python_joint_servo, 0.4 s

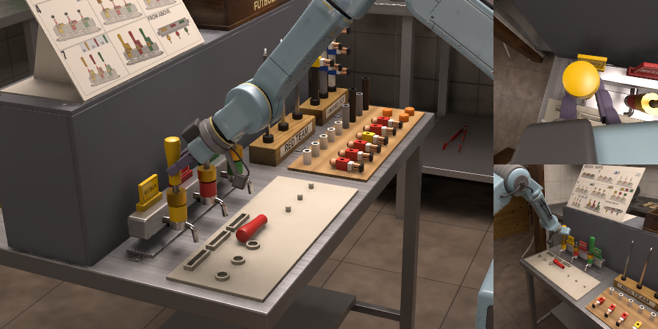R joints 6 49 20 95 7 -14 -20, 746 120 165, 74 25 -63, 34 -94 2, 23. Torso joints 577. Base. Camera 8 1260 741, 42 -82 -39, -89 -44 -4
arm.servo_j([0.098, 0.848, 0.347, 1.667, 0.125, -0.243, -0.347])
arm.gripper.move(0.023)
torso.move(0.577)
base.move(0.000, 0.000, 0.000)

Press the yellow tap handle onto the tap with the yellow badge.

arm.servo_j([0.096, 0.859, 0.344, 1.655, 0.121, -0.214, -0.350])
arm.gripper.move(0.014)
torso.move(0.575)
